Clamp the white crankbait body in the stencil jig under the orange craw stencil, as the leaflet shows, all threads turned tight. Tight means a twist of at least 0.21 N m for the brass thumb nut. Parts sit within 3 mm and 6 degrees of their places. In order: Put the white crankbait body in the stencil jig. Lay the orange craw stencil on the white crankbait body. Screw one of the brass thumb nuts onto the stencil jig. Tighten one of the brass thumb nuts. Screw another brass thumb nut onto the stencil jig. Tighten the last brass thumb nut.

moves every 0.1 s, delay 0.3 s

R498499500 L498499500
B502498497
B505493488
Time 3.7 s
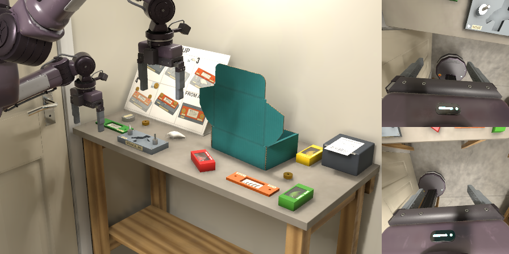C523 R481614574500600500578500438110e469516504 L414674666500600500578500438110e351633604

B511485475
B516477463
B520470453
R505502496 B524465444
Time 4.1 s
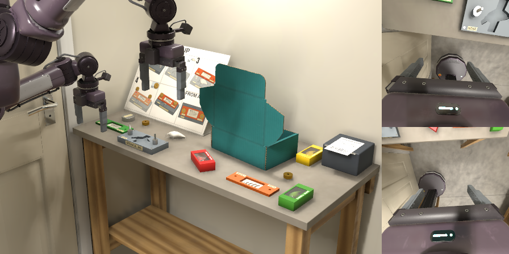C523 R483614571500600500577500436110e470516503 L418674665500600500577500436110e353633604

L501499497 B527460437
B529457431
B530454427
B531453425
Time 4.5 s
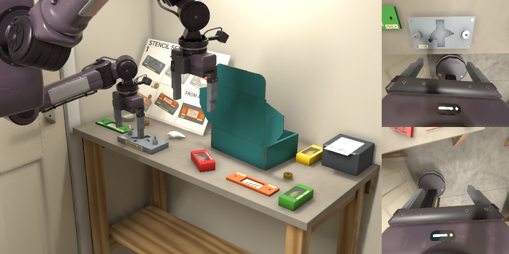C523 R505614550500600500566500425110e479516486 L455674652500600500566500425110e378633603

B531452425
B530454427
B528457431
B526461437
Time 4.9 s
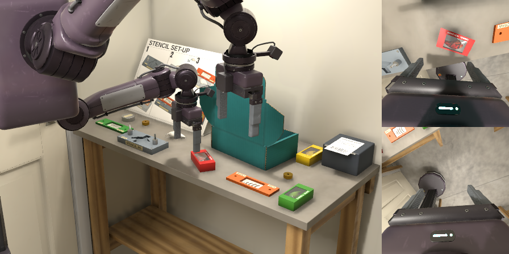C523 R528614513500600500547500412110e488516457 L502674624500600500547500412110e415633594

B523466446
B519472455
B515479465
B510486477
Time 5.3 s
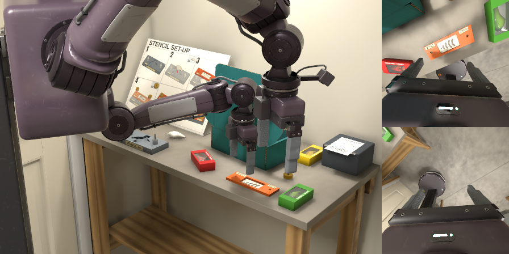C523 R542615475500600501528501404110e490516428 L539674589499600500528501404110e448633577

B505493489
hold
hold
hold
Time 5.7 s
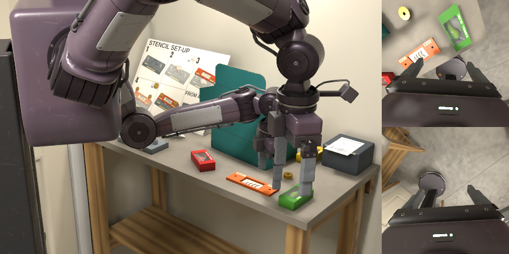C523 R545614457500600501519501402110e490516413 L553674571499600500519501402110e464633566

hold
hold
R500500499 L495499506501499499460
L489498516502498499460
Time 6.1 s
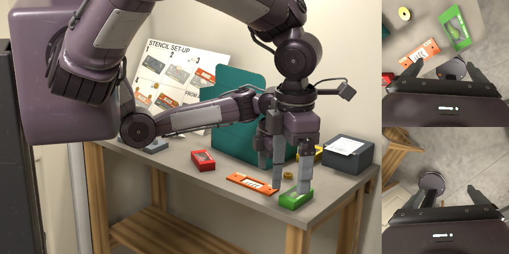C523 R544614458500600500519500402110e490516413 L552674572500600500519500402110e465633566

L479498530504497498460
L471498542506495496500
L466499550507494496460
L464499553508494496465
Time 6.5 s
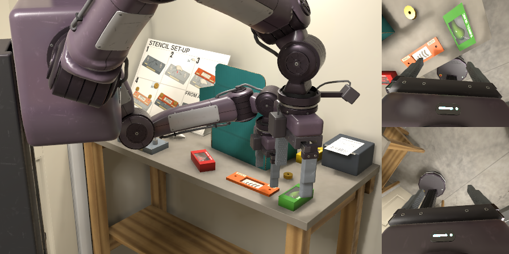C523 R545614457500600500519500402110e490516413 L550674576501600503521502402105e463634566

L463499554507495497500
L463499554506496497500
L462500553506497498500
L462500553505498498500
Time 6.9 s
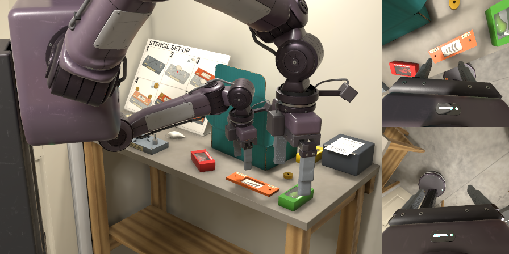C523 R544614458500600500519500402110e490516413 L535673598506599514530512405059e448639572

L461500553504501498500
L461501552502503499500
L462502551500506501500
L463503551498510502500
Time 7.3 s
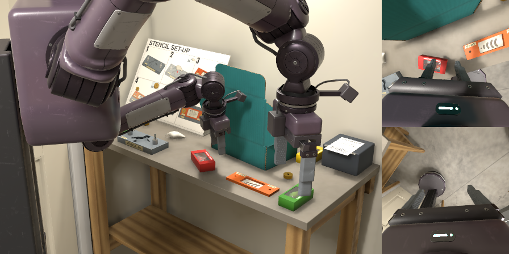C523 R545614458500600500519500402110e490516413 L518673621509597522534518407048e435640575

L464505552496513503500
L466507552494516505500e543495517
L471509553492518506500e538491538
L476510555492517507500e523487553
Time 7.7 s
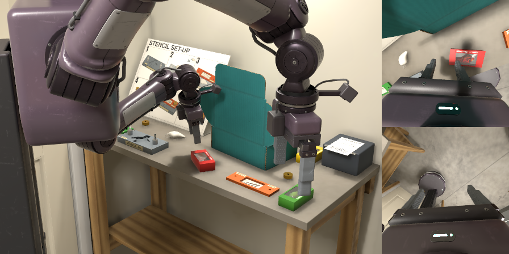C523 R544614458500600500519500402110e490516413 L501675644511598519522516404048e437640570

L482510554493515507500
L488510549495512506500
L493507535497507504500
L496503521499504502500
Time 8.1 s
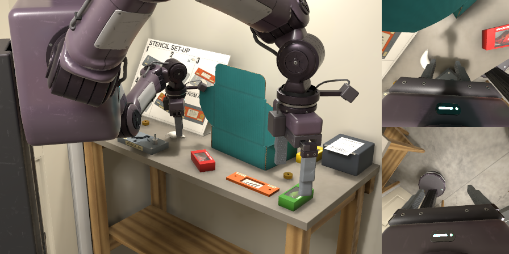C523 R545614458500600500519500402110e490516413 L489679668505600505496505400048e452636585

L499501508500502501500
L500499501
hold
hold
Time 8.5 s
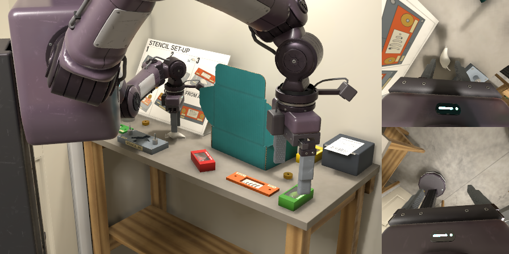C523 R544614459500600500519500402110e490516413 L486683682500600500485500401048e450630604

hold
hold
hold
L499498498
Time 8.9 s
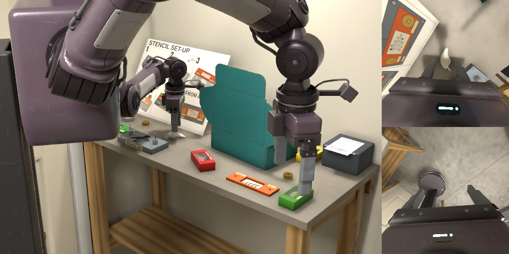C523 R545614458500600500519500402110e490516413 L486683682500600500485500401048e450629605

hold
hold
hold
L499508499500503500500
L500516498500506500500
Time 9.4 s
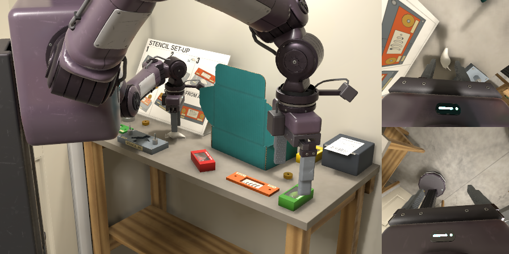C523 R545614458500600500519500402110e490516413 L486683682500600500485500401048e450629604

L500516498500505500500
L500512499501502500476
L499507499
hold
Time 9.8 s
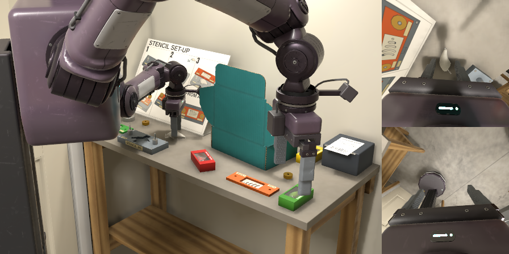C523 R545614458500600500519500402110e490516413 L487687681500600500480500402048e448629605

hold
hold
hold
L499498499500500500494
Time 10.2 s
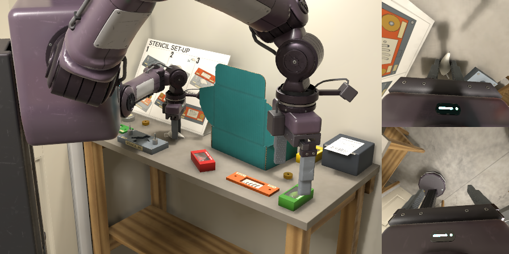C523 R545614458500600500519500402110e490516413 L486690681500600500479500402029e446629606

L499492499
L499484499
L499471498500501500500
L497461497500502500500
L489463495500505500500
L480472491499510500500
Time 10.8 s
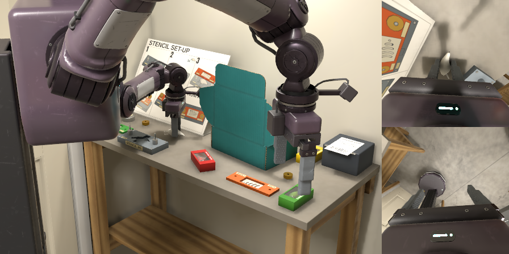C523 R544614458500600500519500402110e490516413 L486687681500600500479500402028e447629605

L467485485499516500500
L456495481500521501500e506508476
L452500479500523501500e498510474
L454503481500522501500e493510477
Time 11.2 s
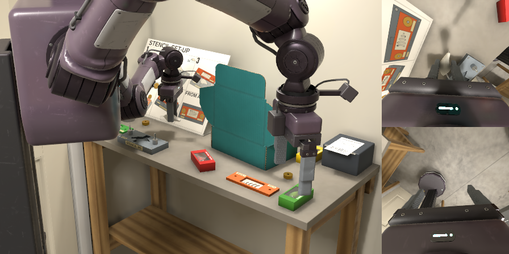C523 R545614458500600500519500402110e490516413 L482672679500600500470500404028e456629601

L466513486500517500500e488509484
L480522491500510500500
L490522496500505501500
L496517498
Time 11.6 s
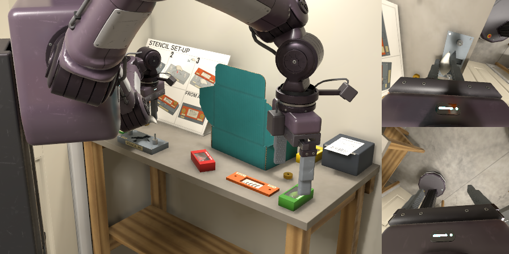C523 R544614458500600500519500402110e490516413 L463672671500600501441501419028e457633590

L498508499
hold
hold
hold
